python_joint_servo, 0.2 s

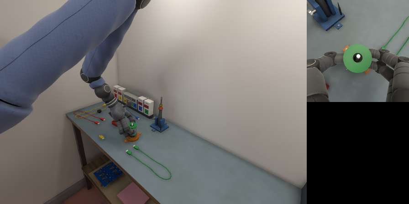R joints -18 131 -13 131 -71 -2 -23, 391 -706 833, -21 -50 -84, -93 38 1, 39, tips 0 -34 158, 15 27 160, -15 28 161. Torso joints 513. Base. Camera -292 -547 1354, 83 -33 -45, -35 -94 4
arm.servo_j([-0.307, 2.285, -0.225, 2.289, -1.241, -0.036, -0.396])
arm.gripper.move(0.039)
arm.move_thumb(0.000, -0.034, 0.158)
arm.move_index(0.015, 0.027, 0.160)
arm.move_middle(-0.015, 0.028, 0.161)
torso.move(0.513)
base.move(0.000, 0.000, 0.000)

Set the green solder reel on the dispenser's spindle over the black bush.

arm.servo_j([-0.316, 2.277, -0.225, 2.287, -1.236, -0.047, -0.394])
arm.gripper.move(0.025)
arm.move_thumb(0.000, -0.025, 0.155)
arm.move_index(0.015, 0.020, 0.158)
arm.move_middle(-0.015, 0.021, 0.157)
